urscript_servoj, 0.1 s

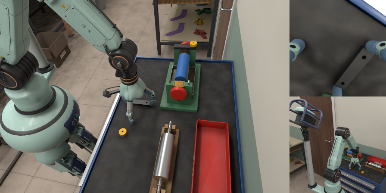R joints 6 21 121 3 34 -87, 409 -36 974, 1 2 -100, 18 98 2, 104, tips 0 -65 147, 51 27 146, -50 28 146. Torso joints 319. Base. Camera 542 -523 1572, -13 67 -74, 99 6 -12
servoj([0.0976, 0.3587, 2.1161, 0.0446, 0.5847, -1.5261])
rq_move(68)
set_thumb([0.000, -0.065, 0.147])
set_index([0.051, 0.027, 0.146])
set_middle([-0.050, 0.028, 0.146])
set_torso([0.319])
set_base([0.000, 0.000, 0.0000])

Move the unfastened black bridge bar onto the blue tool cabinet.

servoj([0.1007, 0.3592, 2.1162, 0.0548, 0.5840, -1.5383])
rq_move(94)
set_thumb([0.000, -0.065, 0.146])
set_index([0.044, 0.027, 0.147])
set_middle([-0.044, 0.027, 0.147])
